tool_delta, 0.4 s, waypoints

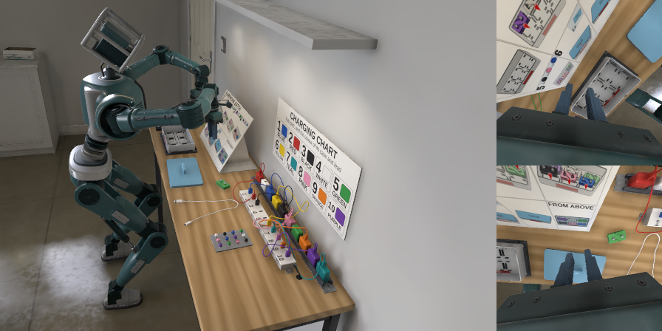R -113 728 1566, 8 100 0, 59 -4 -80, 21. L -193 727 1846, 1 100 0, -79 0 -62, 26. Base. Camera 910, 3 49 87, 100 -6 0

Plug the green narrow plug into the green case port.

R500500500500500499500 L500500500500499501500 B492568500
